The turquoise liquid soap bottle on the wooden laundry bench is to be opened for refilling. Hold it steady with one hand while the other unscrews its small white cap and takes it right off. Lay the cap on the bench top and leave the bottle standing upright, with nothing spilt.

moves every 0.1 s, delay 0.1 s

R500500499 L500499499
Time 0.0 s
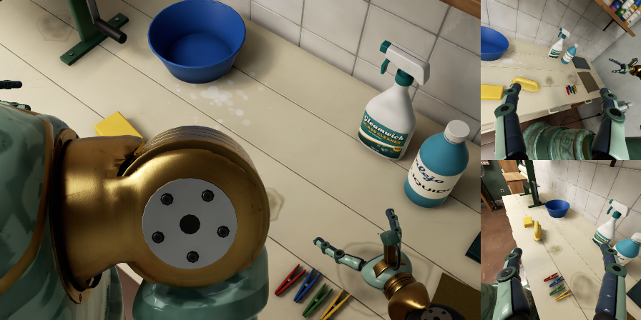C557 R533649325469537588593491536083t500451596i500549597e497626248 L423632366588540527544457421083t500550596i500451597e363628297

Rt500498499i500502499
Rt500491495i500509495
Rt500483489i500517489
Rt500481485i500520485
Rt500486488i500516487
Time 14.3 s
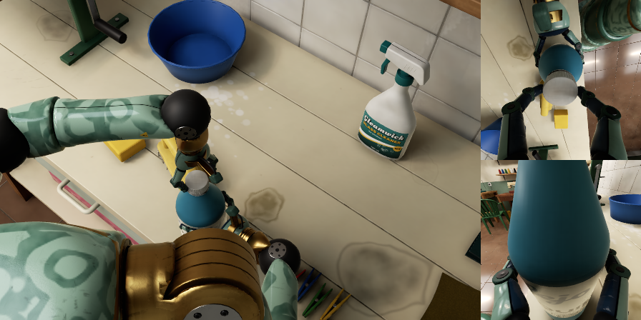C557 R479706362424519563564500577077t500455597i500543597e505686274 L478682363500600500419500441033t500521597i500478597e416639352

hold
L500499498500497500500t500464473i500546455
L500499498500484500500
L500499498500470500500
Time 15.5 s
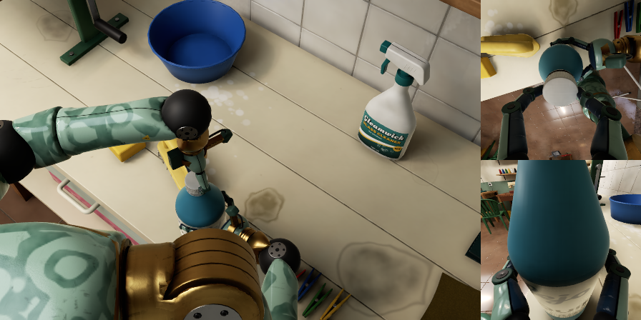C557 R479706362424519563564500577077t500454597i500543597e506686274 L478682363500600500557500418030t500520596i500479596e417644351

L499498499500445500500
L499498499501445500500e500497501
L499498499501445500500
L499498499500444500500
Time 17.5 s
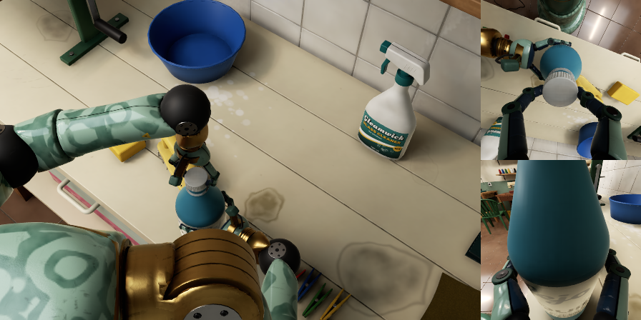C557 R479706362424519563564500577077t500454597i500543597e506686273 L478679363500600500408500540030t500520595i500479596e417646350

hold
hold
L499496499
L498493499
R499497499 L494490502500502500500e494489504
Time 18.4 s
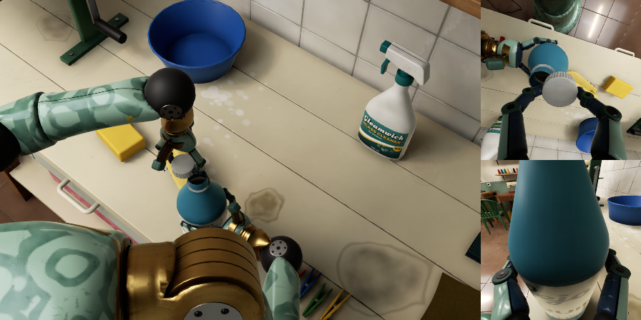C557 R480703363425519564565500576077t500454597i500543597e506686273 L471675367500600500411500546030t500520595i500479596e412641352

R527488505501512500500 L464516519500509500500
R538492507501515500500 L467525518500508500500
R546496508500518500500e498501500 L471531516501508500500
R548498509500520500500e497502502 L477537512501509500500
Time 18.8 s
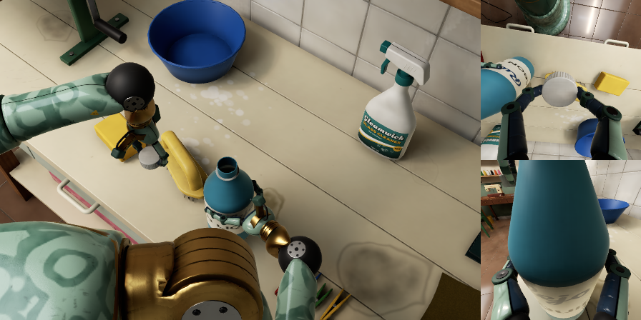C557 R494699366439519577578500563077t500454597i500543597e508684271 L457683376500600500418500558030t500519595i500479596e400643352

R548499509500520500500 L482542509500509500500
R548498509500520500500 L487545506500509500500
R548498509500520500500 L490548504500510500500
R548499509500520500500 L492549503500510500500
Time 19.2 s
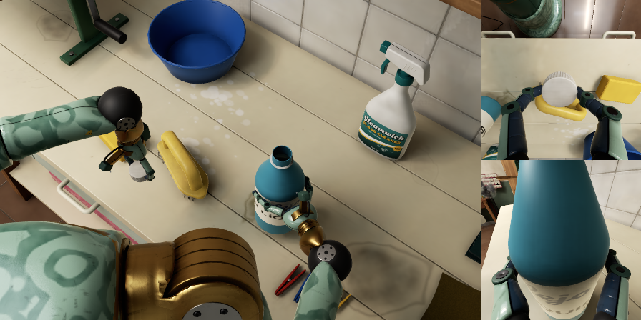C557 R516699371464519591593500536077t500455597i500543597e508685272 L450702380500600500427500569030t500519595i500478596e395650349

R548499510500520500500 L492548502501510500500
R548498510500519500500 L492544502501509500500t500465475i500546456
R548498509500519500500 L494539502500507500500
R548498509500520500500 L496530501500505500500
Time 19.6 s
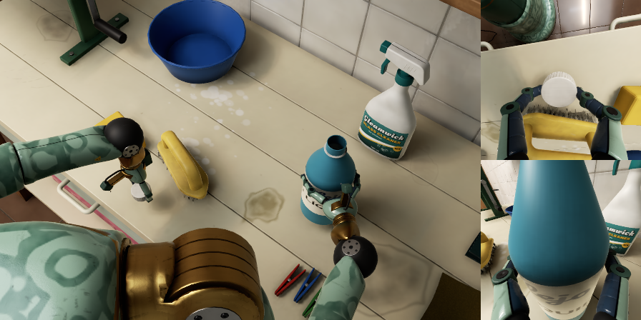C557 R538699376492519598600501508077t500455597i500543597e510686277 L447723381500600500438500578030t500519595i500478596e399658345

R548498510500520499500 L497520500
R547498510500520499500 L498511499
R547498510500520500500 L499505499
R548498510501520500500
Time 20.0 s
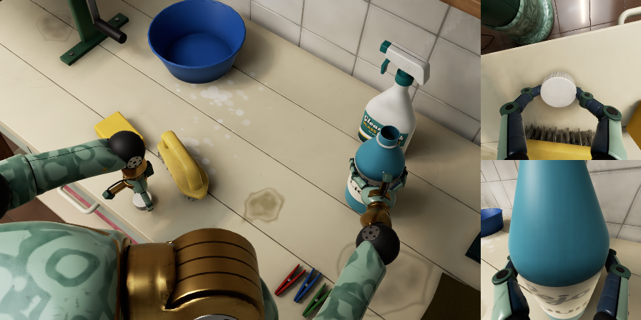C557 R560699381522519596598500478077t500455597i500543597e514686286 L446731382500600500440500580030t500518594i500477596e403662343

R548498510500519500500
R544500510500518500500 Lt500466477i500547456
R539503508500517500500 L499500499500501500500
R529506506500513500500
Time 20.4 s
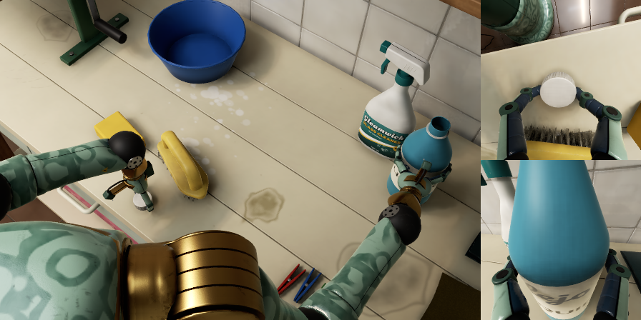C557 R581700385547519586588500452077t500455597i500543597e517686300 L446731382500600500441500580030t500518594i500477595e403662343

R519509504500508500500
R509509503
R503510499500502500500
R500507497e520489492
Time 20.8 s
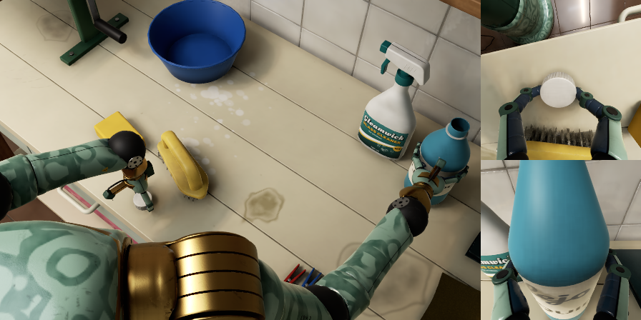C557 R589704388556519581582500443077t500455597i500543597e522682307 L446731382500600500441500581030t500518594i500477595e403662343

R499503498e516490493
Re508495498
hold
hold
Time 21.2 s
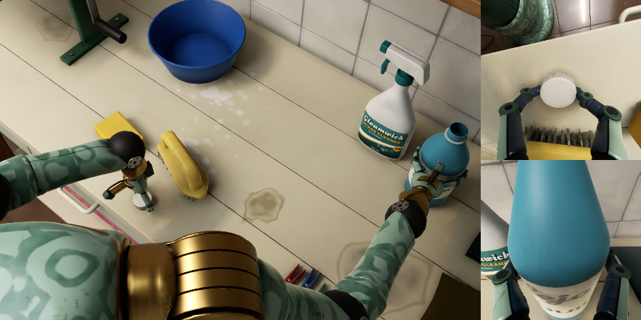C557 R589706387557519580582500442077t500455597i500543597e528679304 L446731382500600500441500581030t500518594i500477595e403662343

hold
R499498499
hold
hold
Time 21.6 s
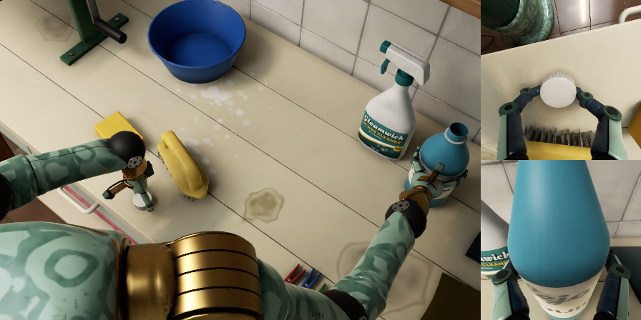C557 R589706387557519580582500442077t500455597i500543597e528679304 L446731382500600500441500581030t500518594i500477595e403662343

hold
Rt500531502i500450489 Lt500477489i500539477
Rt500505502i500486502 Lt500496499i500515497
Rt500498500i500502500 Lt500502500i500499500
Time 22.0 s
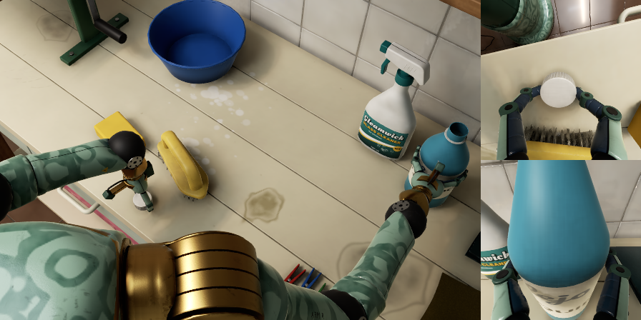C557 R589706387557519580582500442078t500454597i500543597e528679304 L446731382500600500441500581031t500519595i500477595e403662343

Rt500497500i500504500 Lt500503500i500496500
Rt500495499i500507499 Lt500505500i500494500
Rt500493497i500510497 Lt500507501i500494501
Rt500494496i500507497 L499499498i500497501
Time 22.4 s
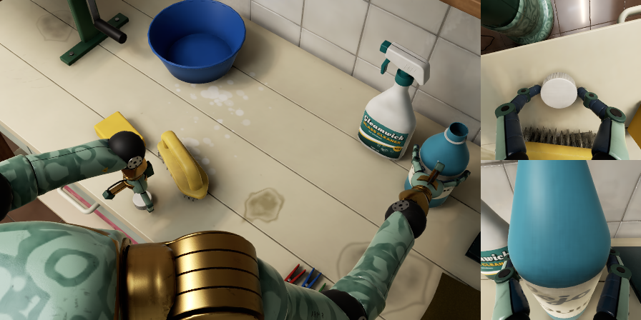C557 R589706387557519580582500442083t500448595i500550596e528679304 L446731382500600500441500581041t500524595i500473595e403662343

Rt500498498i500503499 Lt500503501
Rt500501500
hold
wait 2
R497497499t500493496i500507495 L499497499t500505500i500496500
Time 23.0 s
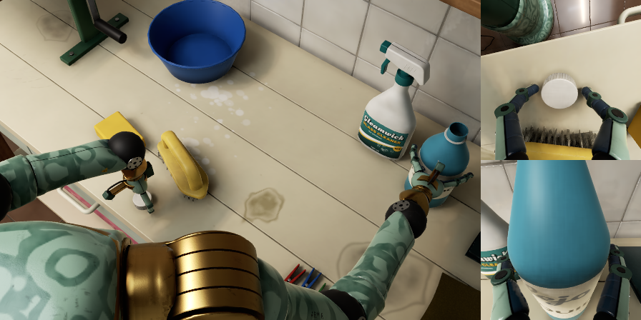C557 R589706387557519580582501442083t500445593i500554594e527679304 L446731382500600500441500581047t500529596i500471596e403662343

R495496496e484509505 L499491499
R491496489e472515505 L499484498501500499500
R487495482e467518499 L498477495504500498500
R483491476e468516491 L496472493508500497500
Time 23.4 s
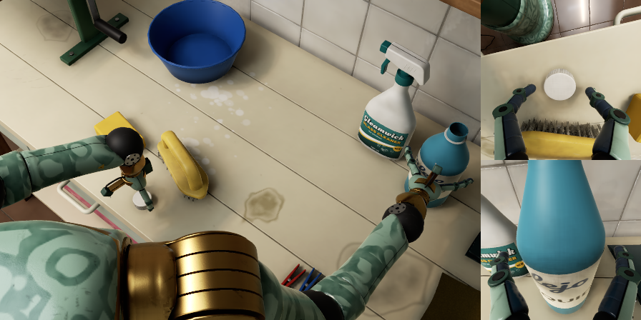C557 R587705384556519580582501442083t500438589i500561590e520683305 L446727381501600501441499581055t500533596i500467596e401661344

R480489471e468514485 L495471489512499495500
R480489470e470511483 L495472487514500494500
R481490472 L494475487514500493500
R485491478 L495478488513500494500
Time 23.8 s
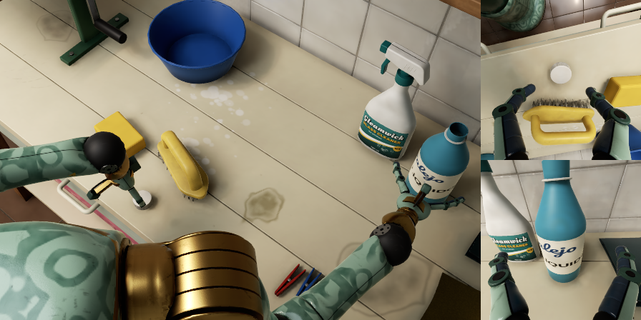C557 R579701373557519580582500442083t500438589i500561589e506690299 L444715378508598519441489580056t500533596i500467596e387657343

R489493485 L497484491510500496500
R494496491 L498490494506500497500
R497498496 L499495497
hold
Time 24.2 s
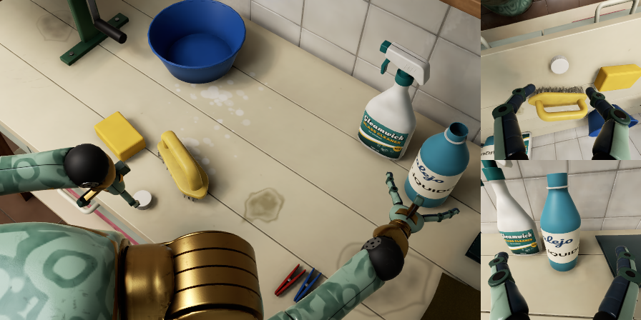C557 R575699367557519580582500442083t500438589i500561589e500691294 L443709375513594532439483578056t500533596i500467596e379656341

hold
hold
hold
hold
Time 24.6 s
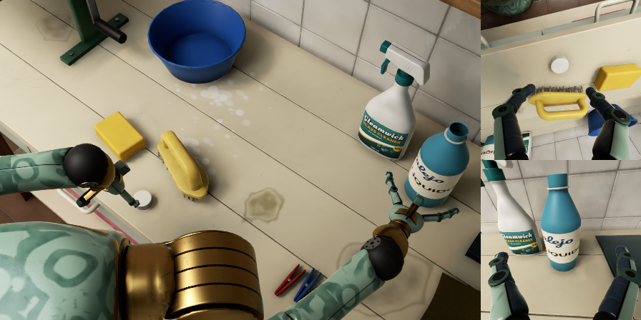C557 R575699367557519580582500442083t500438589i500561589e500691294 L443709375513594531439483578056t500533596i500467596e379656341

L500500499
hold
hold
hold
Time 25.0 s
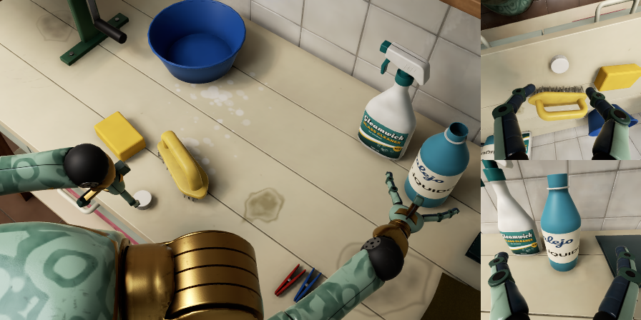C557 R575699367557519580582500442083t500438589i500561589e500691294 L443709375513594531439483578056t500533596i500467596e379656341

done
